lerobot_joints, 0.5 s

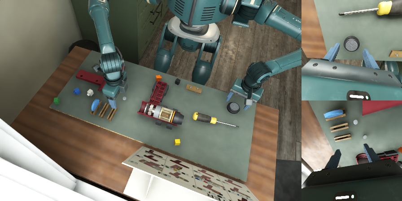R joints 108 23 -122 67 -64 74 126, 577 -169 110, 0 2 -100, -100 -1 0, 71. L joints 86 72 -94 120 -95 84 -143, 377 310 64, 0 0 -100, -19 -98 0, 71. Torso joints 346. Base. Camera 973 99 839, -51 -16 -85, -36 93 3
{"right_j1.pos": 107.8, "right_j2.pos": 22.5, "right_j3.pos": -122.1, "right_j4.pos": 67.5, "right_j5.pos": -63.7, "right_j6.pos": 73.9, "right_j7.pos": 126.2, "right_grip.pos": 64, "left_j1.pos": 86.3, "left_j2.pos": 72.3, "left_j3.pos": -93.6, "left_j4.pos": 120.2, "left_j5.pos": -94.7, "left_j6.pos": 84.4, "left_j7.pos": -142.8, "left_grip.pos": 65, "t1.pos": 345.9, "forward.pos": 0.0, "left.pos": 0.0, "turn_left.pos": 0.0}

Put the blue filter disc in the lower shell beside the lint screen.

{"right_j1.pos": 104.9, "right_j2.pos": 28.0, "right_j3.pos": -122.0, "right_j4.pos": 55.0, "right_j5.pos": -64.2, "right_j6.pos": 77.8, "right_j7.pos": 110.7, "right_grip.pos": 64, "left_j1.pos": 86.3, "left_j2.pos": 72.3, "left_j3.pos": -93.6, "left_j4.pos": 120.2, "left_j5.pos": -94.7, "left_j6.pos": 84.4, "left_j7.pos": -142.8, "left_grip.pos": 65, "t1.pos": 345.8, "forward.pos": 0.0, "left.pos": 0.2, "turn_left.pos": 0.0}
